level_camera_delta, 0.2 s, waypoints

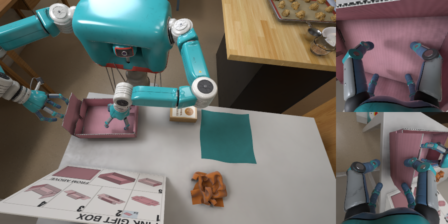R -421 621 319, 49 87 2, 63 -35 -69, 70, tips 0 -42 123, 42 0 123, 0 42 123, -42 0 123. L -203 700 325, -32 95 -2, 65 23 72, 100, tips 0 57 123, 57 0 123, 0 -57 123, -57 0 123. Base. Camera 1488, 4 88 47, 100 -5 0

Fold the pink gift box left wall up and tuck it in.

R504503499500500502501t500500500i502500500m500500500r500500500 L501510500500500502499t500500501i500500500m500500500r498500500 B500500500
